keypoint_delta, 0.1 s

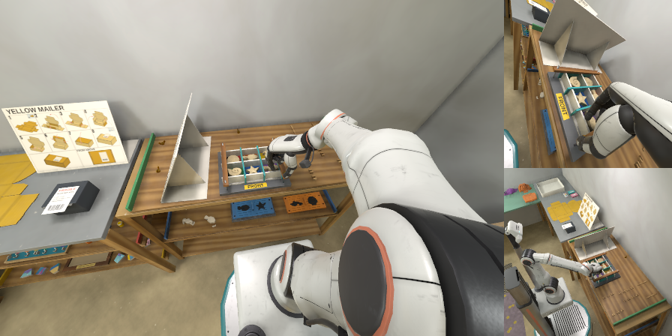R 109 536 439, 1 100 0, -77 0 64, 24, tips 19 32 177, 22 94 178, 9 61 105, -14 57 94, -31 56 84. Base. Camera 652, 0 76 64, 100 0 0

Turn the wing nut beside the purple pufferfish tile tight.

R492500517496499504504499497t505506500i500500500m500500500r499500499l501500500 B500500500
